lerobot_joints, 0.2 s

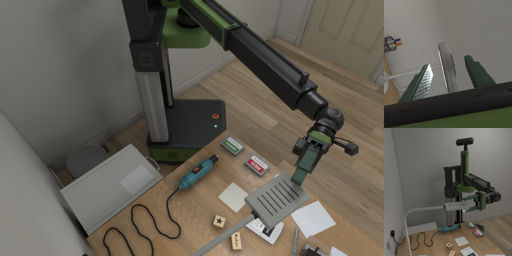R joints 61 369 -90 -63 0, 341 -989 1161, -56 -83 0, -1 0 100, 61. Torso joints 662. Camera 130 -1296 1736, -5 64 -77, 100 5 -3
{"j1.pos": 60.8, "j2.pos": 369.5, "j3.pos": -89.9, "j4.pos": -63.2, "j5.pos": 0.3, "grip.pos": 56, "t1.pos": 661.6}

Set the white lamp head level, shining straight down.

{"j1.pos": 59.7, "j2.pos": 363.4, "j3.pos": -89.8, "j4.pos": -64.3, "j5.pos": 0.3, "grip.pos": 70, "t1.pos": 661.6}
